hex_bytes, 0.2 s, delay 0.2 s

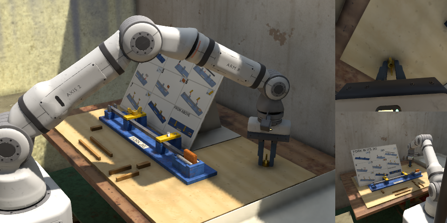R 272 607 1152, 0 100 0, -97 0 24, 19. Base. Camera 632, 0 37 93, 100 0 0

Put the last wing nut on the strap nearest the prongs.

805817738800800800FF1800800800
